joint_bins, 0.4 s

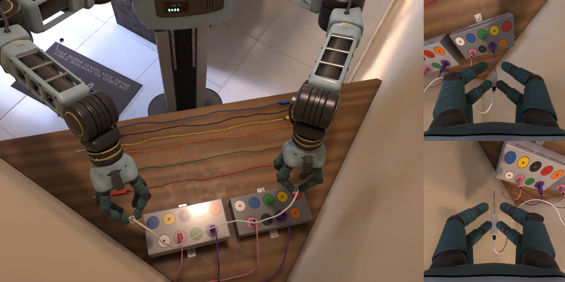R joints 111 45 -103 85 -96 63 116, 658 -232 264, 58 7 -81, -25 96 -10, 18, tips 19 -17 131, 19 17 131, -19 11 129, -19 -12 130. L joints 105 21 -98 61 -89 79 114, 660 142 233, 34 0 -94, 26 96 10, 21, tips 19 19 131, 19 -19 131, -19 -11 130, -19 11 129. Torso joints 740. Base. Camera 819 -126 906, -40 13 -91, 22 98 5

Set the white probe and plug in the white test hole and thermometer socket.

113 93 129 87 117 104 150 40 128 128 128 128 128 128 128 128 128 128 128 128 112 76 132 61 124 104 136 49 128 128 128 128 128 128 128 128 128 128 128 128 128 128 128 128
